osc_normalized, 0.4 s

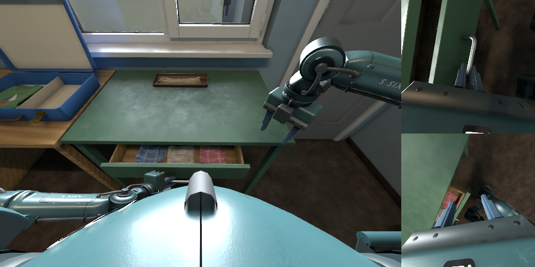R 380 -219 887, 0 1 -100, -76 -65 0, 60. L 321 110 670, 59 -41 -70, -76 2 -65, 10. Base. Head 0 50. Camera 105 0 1208, 65 0 -76, 0 -100 0

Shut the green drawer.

[0.000, 0.000, 0.000, 0.000, 0.000, 0.000, -0.08, 0.294, -0.004, 0.002, 0.010, -0.243, -0.001, 1.00, 0.000, 0.000, 0.000, 0.000, 0.000]
